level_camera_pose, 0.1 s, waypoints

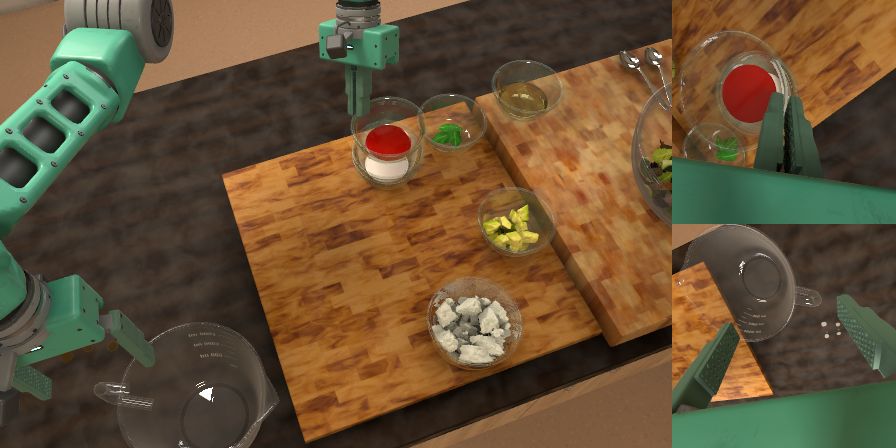R -279 632 188, 13 99 -7, -96 10 -27, 104. L 11 734 607, 0 86 -50, -80 30 52, 5. Camera 862, -3 87 50, 100 3 0
R430658297513599493404510473104 L503683402500586450420530552005

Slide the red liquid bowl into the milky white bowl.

L503690402500586449420530552000
